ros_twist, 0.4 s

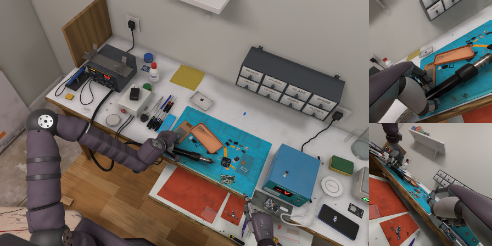R 492 -333 811, 50 30 -81, 70 41 58, 0, tips 35 89 106, 29 117 140, 6 32 67, -9 29 61, -21 30 56. L 606 70 806, 15 -9 -98, -98 -12 -14, 24, tips 15 -22 139, 20 -60 141, 4 -60 140, -13 -61 135, -27 -56 121. Camera 75 -186 1932, 51 21 -84, 46 -89 6

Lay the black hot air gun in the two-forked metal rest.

right_twist: {linear: {x: 0.000, y: 0.000, z: 0.000}, angular: {x: 0.00, y: 0.00, z: 0.00}}
right_gripper: {position: 0.000}
right_thumb: {thumb_x: 0.000, thumb_y: 0.000, thumb_z: 0.000}
right_index: {index_x: 0.000, index_y: 0.000, index_z: 0.000}
right_middle: {middle_x: 0.000, middle_y: 0.000, middle_z: 0.000}
right_ring: {ring_x: 0.000, ring_y: 0.000, ring_z: 0.000}
right_little: {little_x: 0.000, little_y: 0.000, little_z: 0.000}
left_twist: {linear: {x: 0.011, y: 0.020, z: 0.108}, angular: {x: 0.04, y: 0.00, z: 0.00}}
left_gripper: {position: 0.009}
left_thumb: {thumb_x: 0.000, thumb_y: 0.000, thumb_z: 0.000}
left_index: {index_x: 0.000, index_y: 0.000, index_z: 0.000}
left_middle: {middle_x: 0.000, middle_y: 0.000, middle_z: 0.000}
left_ring: {ring_x: 0.000, ring_y: 0.000, ring_z: 0.000}
left_little: {little_x: 0.000, little_y: 0.000, little_z: 0.000}
